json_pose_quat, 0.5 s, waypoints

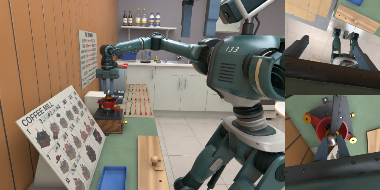R 545 -318 966, -1 0 -100, -97 24 1, 23. L 350 261 1249, 0 0 -100, 0 -100 0, 110. Base. Camera 541 684 1224, -17 -95 -26, -99 17 3
{"right": {"position": [0.545, -0.318, 0.966], "rotation": [0.002, 0.616, -0.788, -0.002], "gripper": 0.023}, "left": {"position": [0.350, 0.261, 1.249], "rotation": [0.000, 1.000, 0.000, 0.000], "gripper": 0.110}, "base": [0.000, 0.000, 0.000]}

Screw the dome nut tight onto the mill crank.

{"right": {"rotation": [0.002, 0.363, -0.932, -0.003], "gripper": 0.038}}
